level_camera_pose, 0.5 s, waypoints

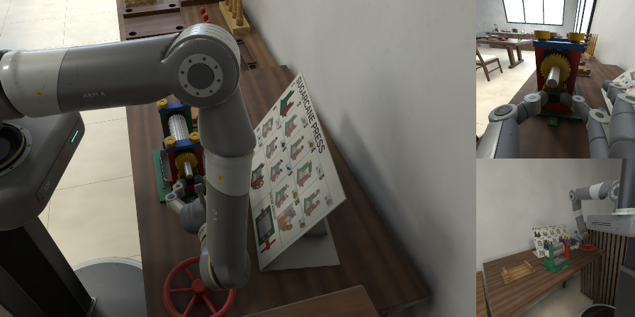R -114 749 619, -33 21 92, 94 0 33, 21, tips 0 -27 175, 30 94 176, 0 17 177, -30 95 176. Base. Camera 845, 0 73 69, 100 0 0
R472687405467521592594500533021t500500500i500500500m500500500r500500500 B500500500

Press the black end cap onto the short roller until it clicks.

R470687409467520592594500533005t500528488m500460478
